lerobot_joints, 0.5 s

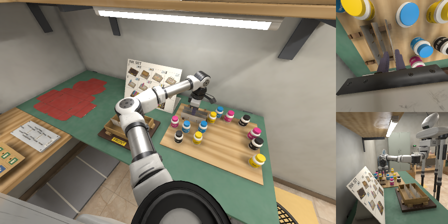R joints -45 88 87 94 92 93 51, 783 -14 96, 0 0 -100, -99 16 0, 17. Torso joints 630. Base. Head 14 46. Camera 248 19 623, 68 17 -72, 24 -97 0
{"j1.pos": -45.2, "j2.pos": 88.3, "j3.pos": 87.1, "j4.pos": 93.6, "j5.pos": 91.6, "j6.pos": 93.3, "j7.pos": 51.1, "grip.pos": 16, "t1.pos": 630.1, "forward.pos": 0.0, "left.pos": 0.0, "turn_left.pos": 0.0, "pan.pos": 13.8, "tilt.pos": 45.8}

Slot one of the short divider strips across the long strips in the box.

{"j1.pos": -45.1, "j2.pos": 86.0, "j3.pos": 89.7, "j4.pos": 93.2, "j5.pos": 94.0, "j6.pos": 90.8, "j7.pos": 51.3, "grip.pos": 16, "t1.pos": 630.1, "forward.pos": 0.1, "left.pos": 0.1, "turn_left.pos": 0.0, "pan.pos": 13.8, "tilt.pos": 45.8}
